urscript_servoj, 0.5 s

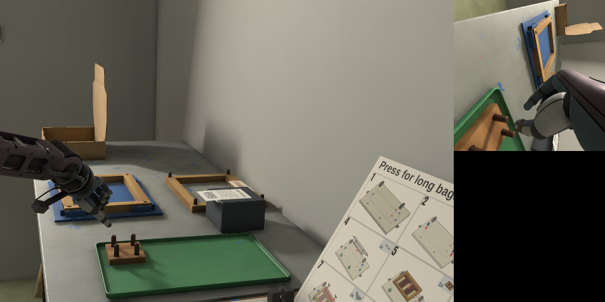R joints 95 69 -114 116 105 -24 -78, 474 -170 75, 60 8 -80, -13 99 0, 8, tips 12 24 105, 13 54 105, 5 37 63, -8 33 56, -18 33 50. Torso joints 596. Base. Camera 456 -1288 474, 23 95 -22, 97 -22 5
servoj([1.6624, 1.2088, -1.9823, 2.0322, 1.8261, -0.4215, -1.3691])
rq_move(229)
set_thumb([0.012, 0.024, 0.105])
set_index([0.013, 0.054, 0.105])
set_middle([0.005, 0.037, 0.063])
set_ring([-0.008, 0.033, 0.056])
set_little([-0.018, 0.033, 0.050])
set_torso([0.596])
set_base([0.000, 0.000, 0.0000])

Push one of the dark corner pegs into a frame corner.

servoj([1.5988, 1.1801, -1.9712, 1.9786, 1.8590, -0.3885, -1.4366])
rq_move(230)
set_index([0.012, 0.054, 0.105])
set_ring([-0.008, 0.034, 0.056])
set_base([0.000, 0.000, 0.0002])
